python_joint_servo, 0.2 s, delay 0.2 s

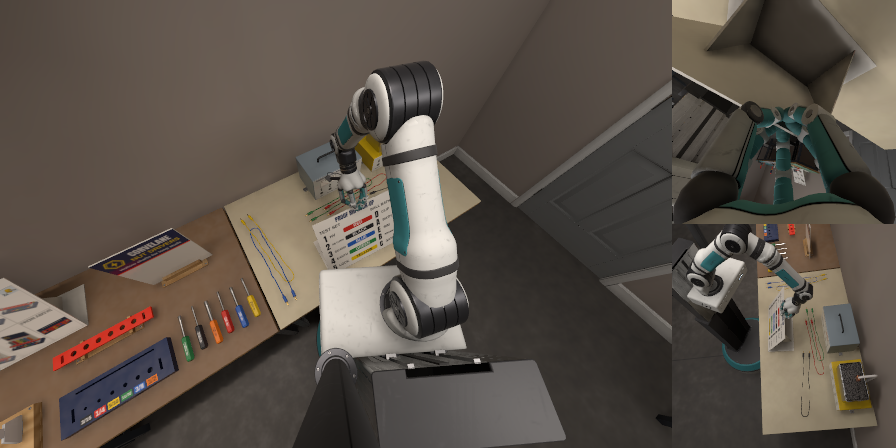R joints -13 42 103 -6 65 101, 462 70 1040, -46 -21 -86, 15 -98 16, 6, tips 0 -11 145, 8 -3 145, 6 8 145, -8 9 146, -12 -3 146. Torso joints 866. Base. Camera 5 184 1792, 45 -3 -89, -7 -100 0
arm.servo_j([-0.230, 0.741, 1.790, -0.106, 1.135, 1.763])
arm.gripper.move(0.006)
arm.move_thumb(0.000, -0.011, 0.145)
arm.move_index(0.008, -0.003, 0.145)
arm.move_middle(0.006, 0.008, 0.145)
arm.move_ring(-0.008, 0.009, 0.146)
arm.move_little(-0.012, -0.003, 0.146)
torso.move(0.866)
base.move(0.000, 0.000, 0.000)

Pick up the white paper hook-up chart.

arm.servo_j([-0.227, 0.706, 1.825, -0.108, 1.134, 1.760])
arm.gripper.move(0.000)
arm.move_thumb(0.000, 0.002, 0.138)
arm.move_index(-0.009, 0.003, 0.132)
arm.move_middle(-0.005, -0.007, 0.132)
arm.move_ring(0.006, -0.008, 0.132)
arm.move_little(0.009, 0.003, 0.132)
